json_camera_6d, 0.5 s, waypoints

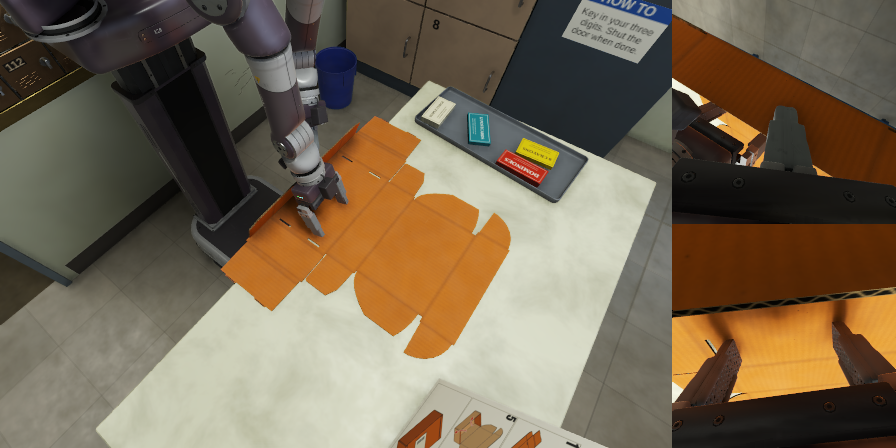R -14 -22 826, 30 63 71, 54 -73 42, 93. L -56 -161 853, 11 90 42, 56 -40 73, 0. Base. Camera 1519, -1 -51 -86
{"right": {"position": [-0.014, -0.022, 0.826], "rotation": [-0.787, -0.253, 0.562, 0.536, -0.732, 0.422], "gripper": 0.093}, "left": {"position": [-0.056, -0.161, 0.853], "rotation": [-0.823, -0.153, 0.547, 0.557, -0.404, 0.726], "gripper": 0.000}, "base": [0.000, 0.000, 0.000]}

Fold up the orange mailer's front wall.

{"right": {"position": [-0.015, -0.017, 0.833], "rotation": [-0.791, -0.253, 0.557, 0.532, -0.734, 0.423], "gripper": 0.094}, "left": {"position": [-0.043, -0.162, 0.863], "rotation": [-0.818, -0.155, 0.554, 0.560, -0.435, 0.705], "gripper": 0.000}, "base": [0.000, 0.000, 0.000]}
